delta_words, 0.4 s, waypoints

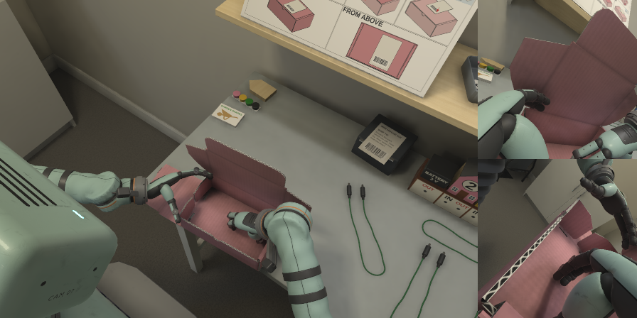R 20 838 340, 5 100 8, -84 0 55, 57, tips 12 6 104, 17 74 105, 4 77 105. L -95 758 392, 84 22 -49, -51 3 -86, 81, tips 12 26 94, 18 -104 95, 4 -105 96. Base. Camera 1653, 0 83 55, 100 0 0

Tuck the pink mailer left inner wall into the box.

R right 1 down 10 ccw 1 open 5t501497500i500502500m500499500 L right 24 away 6 tipaway 0t500500499i500500500m500500500 B500500500
